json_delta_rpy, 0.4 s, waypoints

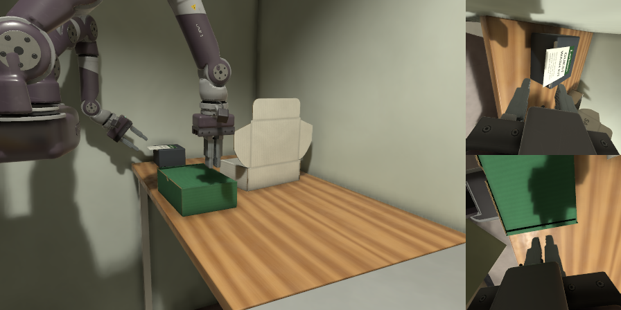R 449 -126 136, 1 5 -100, 100 0 1, 10. L 383 448 102, 77 -3 -64, 63 -12 76, 44. Base. Camera 124 -873 323, 45 87 -20, 89 -45 1

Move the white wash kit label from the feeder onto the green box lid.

{"right": {"position": {"x": -0.1, "y": 0.1, "z": -0.1}}, "left": {"position": {"x": -9.0, "y": 18.4, "z": -4.5}, "rotation": {"roll": -5.5, "pitch": -4.4, "yaw": 4.6}}, "base": {"forward": 0.2, "left": 0.0, "turn_left": 0.0}}
